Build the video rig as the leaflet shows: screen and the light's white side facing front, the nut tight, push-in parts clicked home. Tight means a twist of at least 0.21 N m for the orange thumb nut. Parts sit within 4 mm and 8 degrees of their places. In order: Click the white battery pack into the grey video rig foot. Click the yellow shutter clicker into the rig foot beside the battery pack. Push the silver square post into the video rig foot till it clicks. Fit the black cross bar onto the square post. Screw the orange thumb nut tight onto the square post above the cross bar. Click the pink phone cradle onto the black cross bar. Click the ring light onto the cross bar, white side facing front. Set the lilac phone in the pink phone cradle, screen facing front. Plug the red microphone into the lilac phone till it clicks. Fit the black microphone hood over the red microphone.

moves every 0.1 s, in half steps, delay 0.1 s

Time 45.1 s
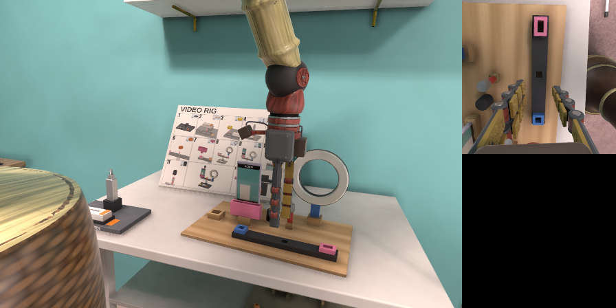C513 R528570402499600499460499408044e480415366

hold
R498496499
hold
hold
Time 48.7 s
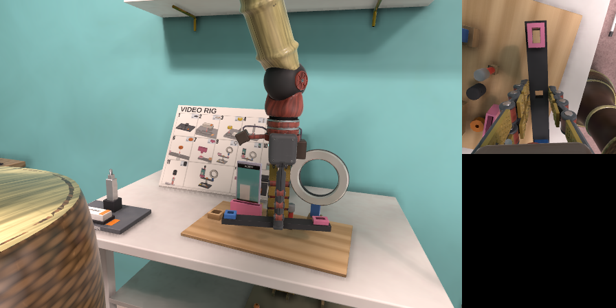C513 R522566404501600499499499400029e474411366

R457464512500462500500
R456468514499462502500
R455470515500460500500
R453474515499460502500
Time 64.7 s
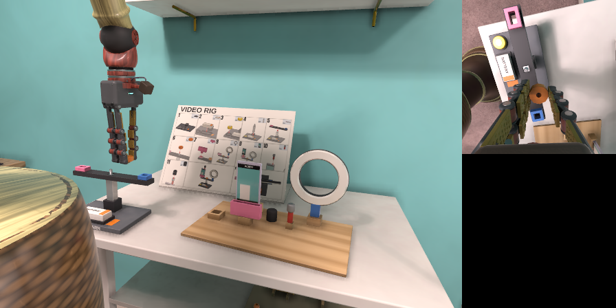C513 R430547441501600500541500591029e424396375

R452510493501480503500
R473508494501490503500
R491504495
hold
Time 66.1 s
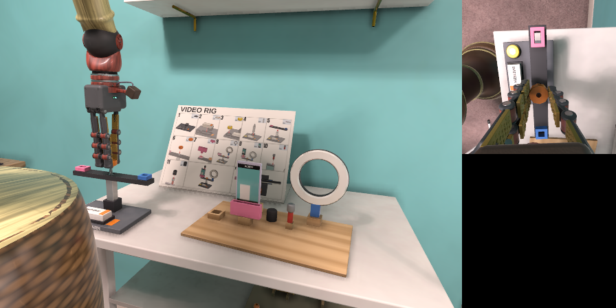C513 R424549440499600500531500595029e421397376

hold
hold
R503498499
R503500499
R503502499
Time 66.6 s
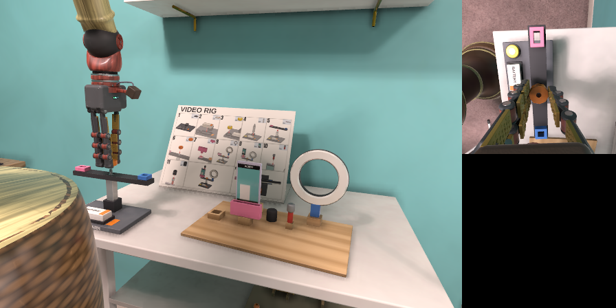C513 R424549441499600500531500595029e421397376

R501506498
R501508498
R501510496
R501508496
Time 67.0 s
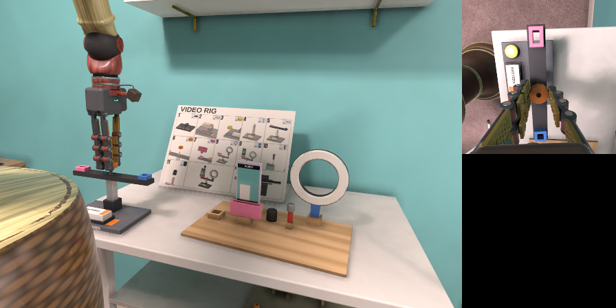C513 R424551441499600500531500595029e421398377

R501508496
R503506497
hold
R501496496
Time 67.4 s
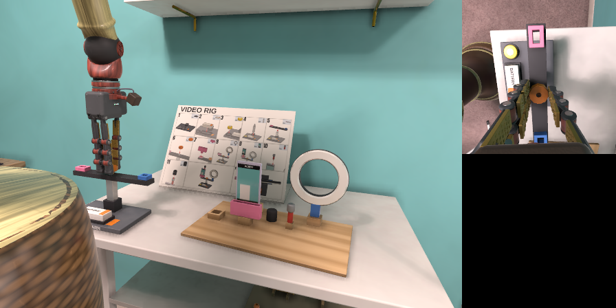C513 R424553441499600500532500595029e421399378

hold
hold
hold
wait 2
R503496497500542500500
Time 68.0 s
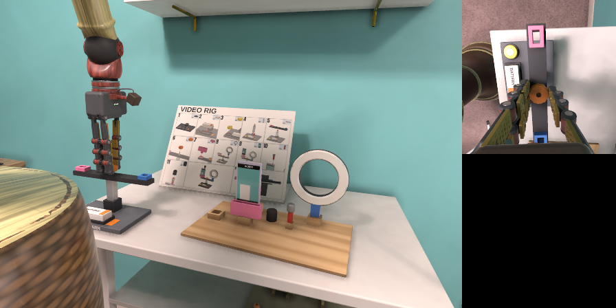C513 R424553441499600500533500594029e421399378

R503496497500586500500
R503498497499610502500
R503498497499612502500
R503498497499612502500
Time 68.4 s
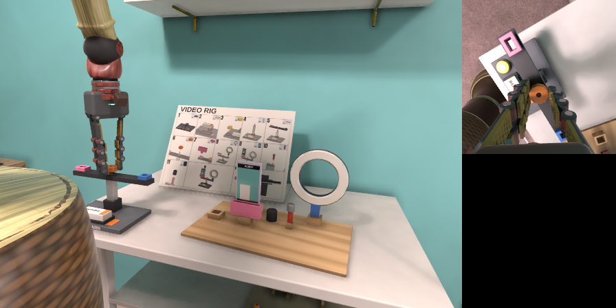C513 R424553441500600501588500548029e421399378

R501498496497612501500
R501498496499612502500
R501498496499612502500
R501498496499612502500
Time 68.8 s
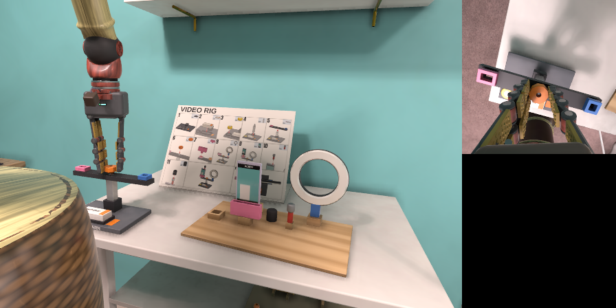C513 R424553441500600500598500482029e421399378

R501498496499610502500
R501498498501610503500
R501498498501610503500
R501498498501612503500
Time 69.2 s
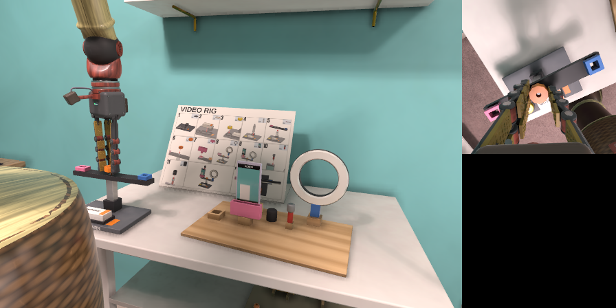C513 R424553441501600499550499414029e421399379

R501498498501612503500
R501498498501612503500
R501498498501610503500
R501498498502610501500
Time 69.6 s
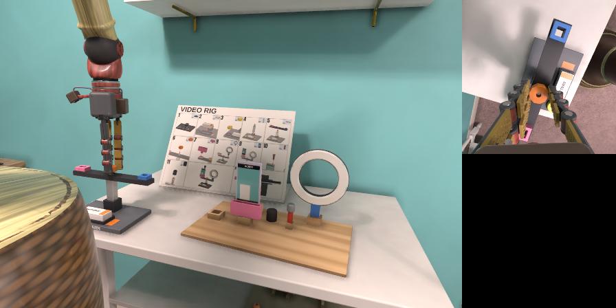C513 R424553441500600499485499401029e421399379

R500498500502612501500
R500498500502612501500
R500500500502612501500
R502500501502610501500
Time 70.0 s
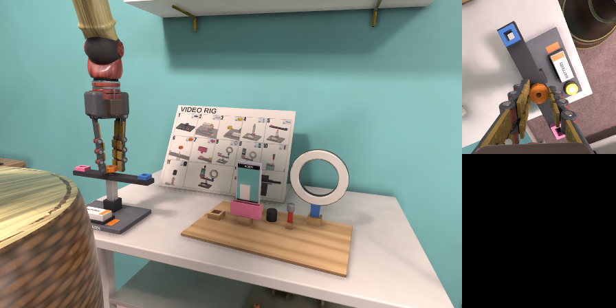C513 R424553440500600499420499440029e421399379

R502500501502604501500
R502500501503568499500
R502500501503528499500
hold
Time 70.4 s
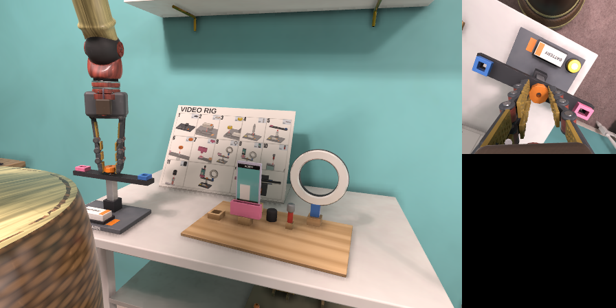C513 R424553440499600499401499485029e421399379

hold
R501496498500500500500
hold
hold
hold
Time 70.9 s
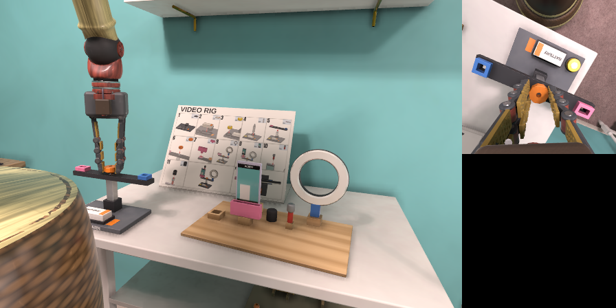C513 R424553440499600499401499486029e421399379

R501496496500500500500
hold
hold
hold
R501496496500500500512
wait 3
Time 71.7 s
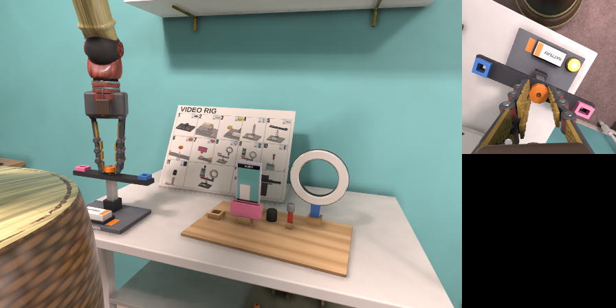C513 R424553440499600499401499486032e421399379

hold
hold
R501498498502488501500
R502498501502450501500
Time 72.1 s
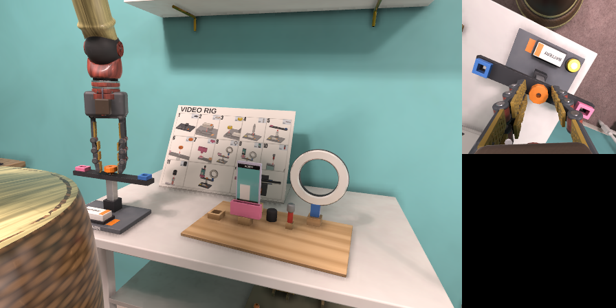C513 R424553440499600499402499480041e421399379

R502500501503410499500
R502498501501388498500
R503498499500384500500
R503496499500384500500
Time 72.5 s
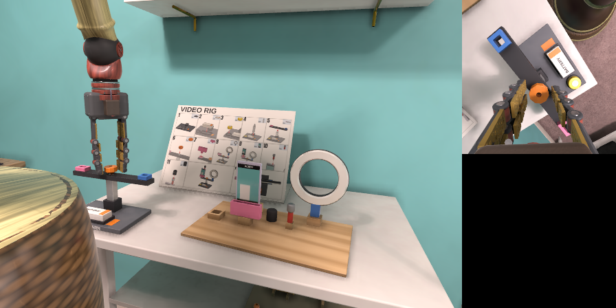C513 R424553441500600500435500424041e421399379

R501498496500384500500
R501496496500382500500
R501496496500382500500
R503496499502384501500
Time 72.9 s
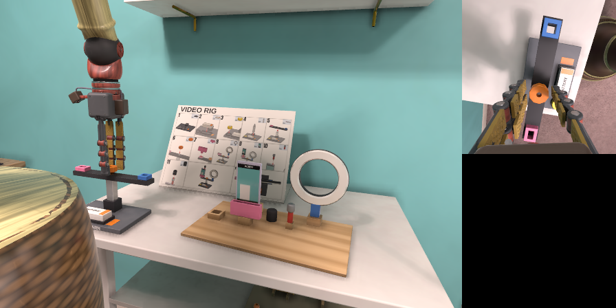C513 R424553441500600500510500401041e421399379

R501496498500384500500
R501496496501384498500
R501496498501384498500
R501498496500384500500
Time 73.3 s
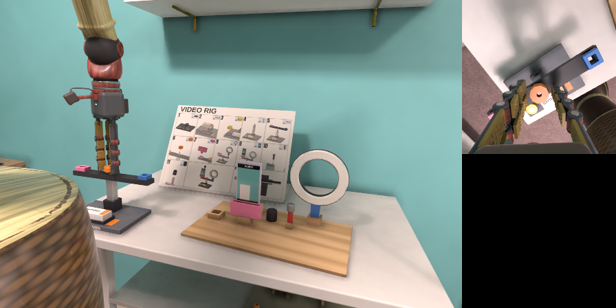C513 R424553441500600500579500439041e421399379

R503498499500384500500
R503498499500384500500
R501496498500384500500
R501496496500384500500
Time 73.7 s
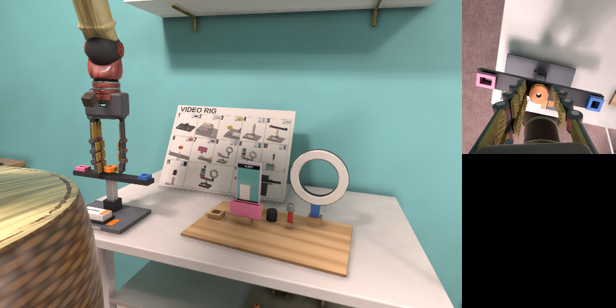C513 R424553441499600499599501515041e421399379

R501496496503384499500
R501496496503384499500
R501496498501384498500
R501496498500384500500
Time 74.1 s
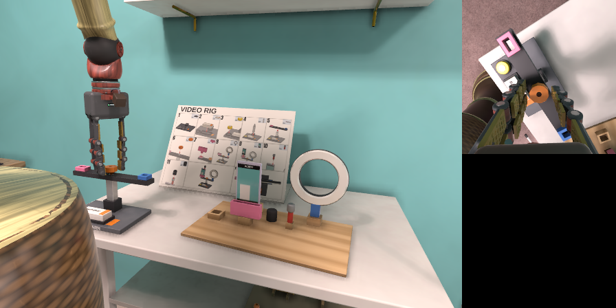C513 R424553441500600500549500587041e421399378

R503498499500384500500
R503496499500384500500
R501496498501384498500
R501496498501384498500
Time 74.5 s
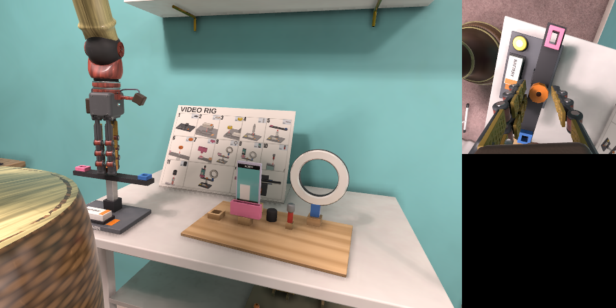C513 R424553441500600500481500598041e421399379

R501498496500384500500
R501496496500384500500
R501496498500394500500
R501496498502432501500
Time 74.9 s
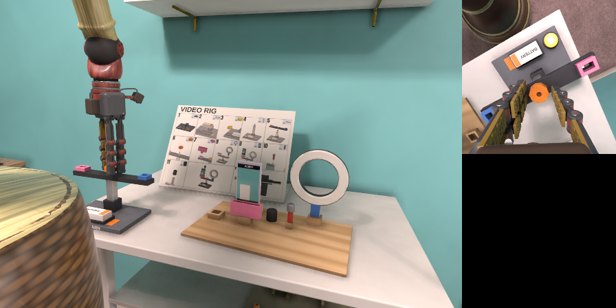C513 R424553441500600500413500550041e421399379

hold
R501496496500496500500
R501496496500500500476
hold
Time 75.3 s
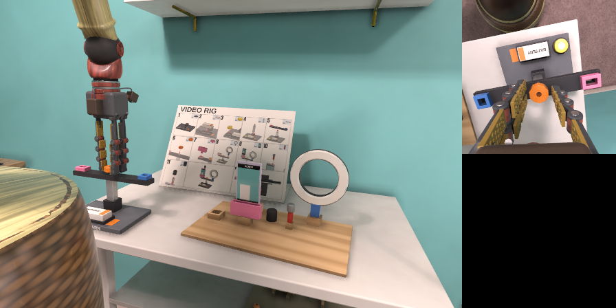C513 R424553441500600500411500545042e421399378

hold
hold
hold
hold
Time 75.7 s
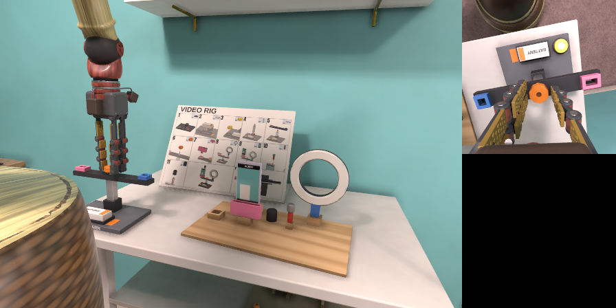C513 R424553441499600500411500546033e421399378

hold
hold
hold
hold
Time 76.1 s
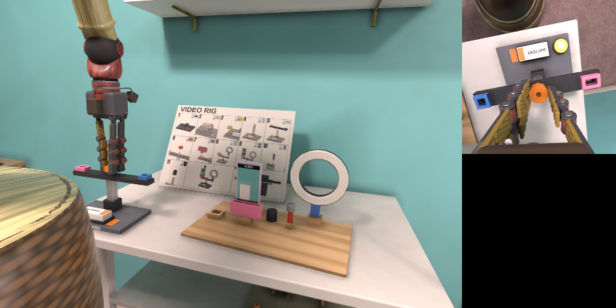C513 R424553441499600500411499546029e421399378

R503498499500510500500
R503498499500550500500
R503498499500590500500
R503498499500612500500
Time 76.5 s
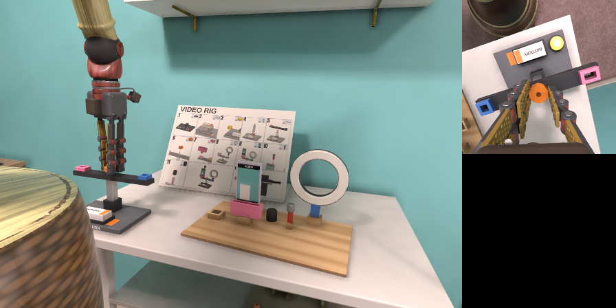C513 R424553441500600500437500577029e421399379

R503498497500616500500
R503498497500616500500
R503498497499616502500
R501498496499616502500
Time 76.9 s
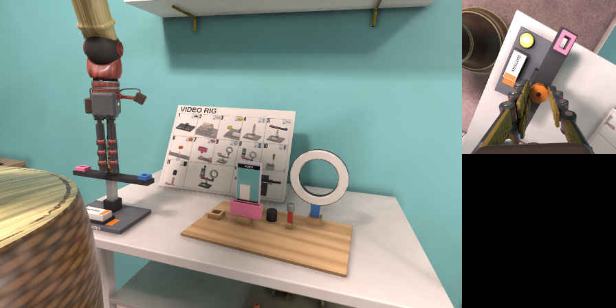C513 R424553441500600500502500600029e421399378

R501498496499618502500
R501498496500616500500
R501498498500616500500
R501498498499616502500
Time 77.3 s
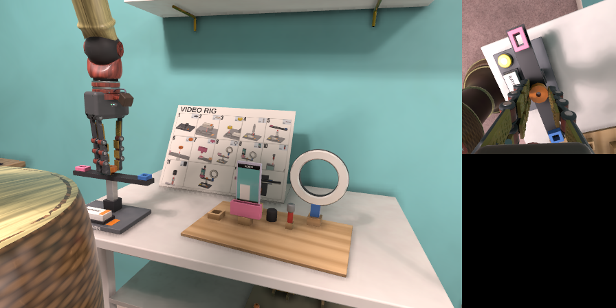C513 R424553441500600500580500560029e421399379

R501498498499618502500
R501498498499616502500
R501498498501616503500
R501498498501616503500
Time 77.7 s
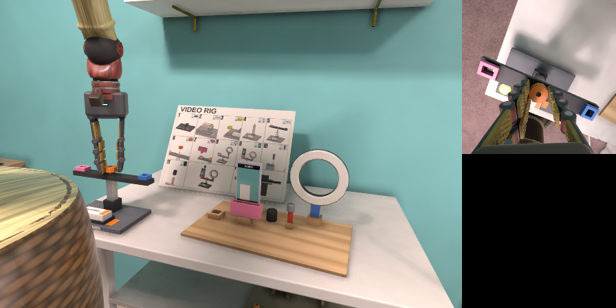C513 R424553441500600500599500484029e421399379

R501498498501618503500
R501498498501616503500
R501498498501616503500
R501498498501616503500
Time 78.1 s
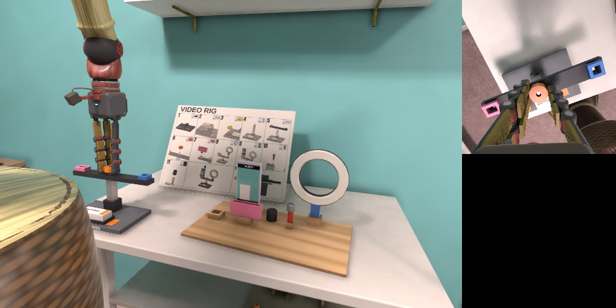C513 R424553441500600499557499418029e421399379

R501498498501618503500
R501498498501616503500
R501498498502616501500
R503498499502616501500
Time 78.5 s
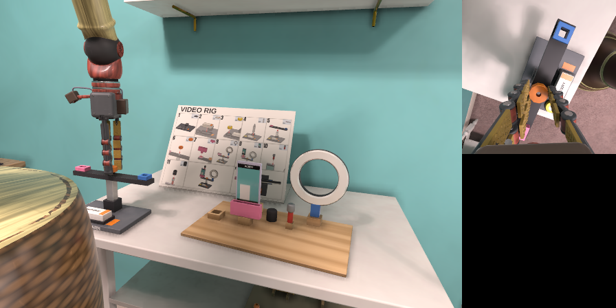C513 R424553441500600499490499401029e421399379

R503498499502616501500
R503498499502616501500
R503498499502616501500
R503498499502616501500
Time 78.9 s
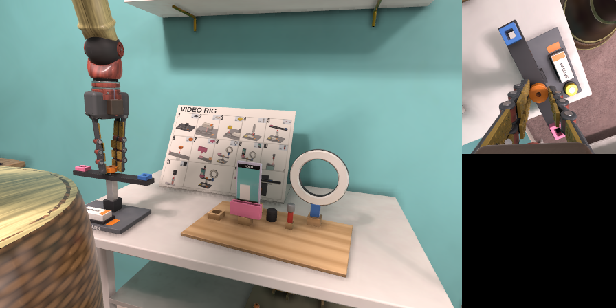C513 R424553441499600499415499447029e421399379

R503498499502606501500
R503498499500568500500
hold
hold
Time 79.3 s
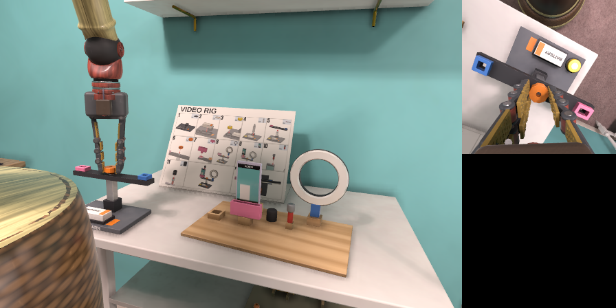C513 R424553441499600499401499485029e421399379

R503498499503500499513
hold
hold
R503498499500498500500
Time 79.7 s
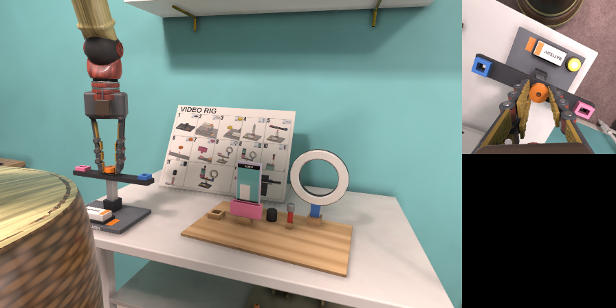C513 R424553441500600500401500485033e421399379

hold
hold
hold
R501496496500472500500
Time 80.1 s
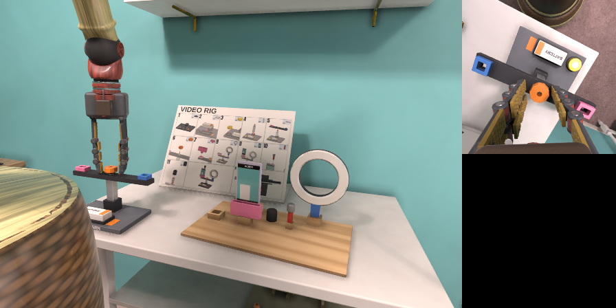C513 R424553441500600500401500484042e421399379

R501496496500428500500
R501496498500396500500
R501498498501384498500
R501498498501384498500
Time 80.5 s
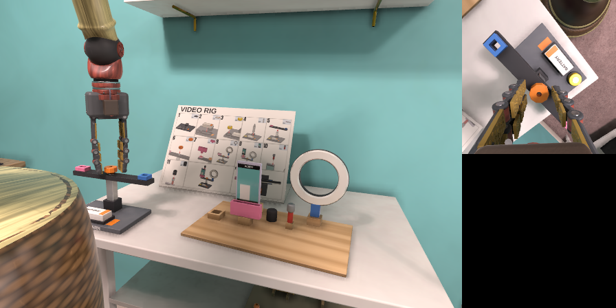C513 R424553441500600500436500423042e421399379

R501496496500384500500
R503496497500384500500
R503496497500384500500
R501498498500384500500
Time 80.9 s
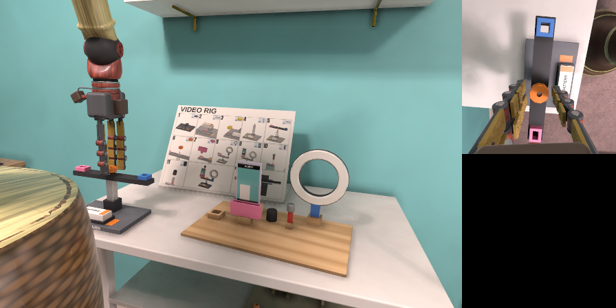C513 R424553441500600500500500400042e421399379

R501496498500384500500
R501498498500384500500
R501496496500384500500
R501498496500384500500
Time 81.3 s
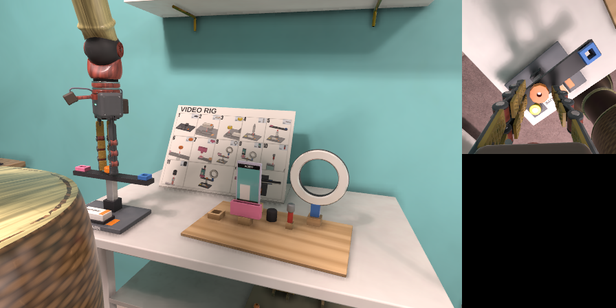C513 R424553441500600500579500439042e421399379

R503496499500384500500
R503496499501384498500
R503496499503384499500
R501498496500384500500
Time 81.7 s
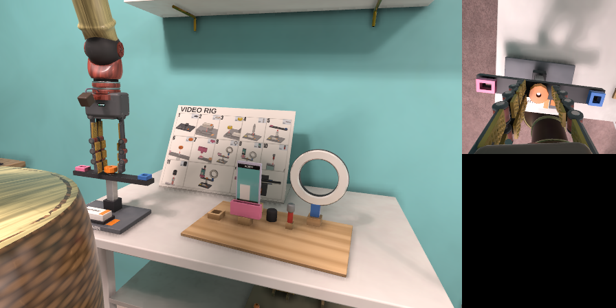C513 R424553441500600500599500515042e421399379

R501498496500384500500
R501496498500384500500
R501496498500384500500
R501496498501384498500
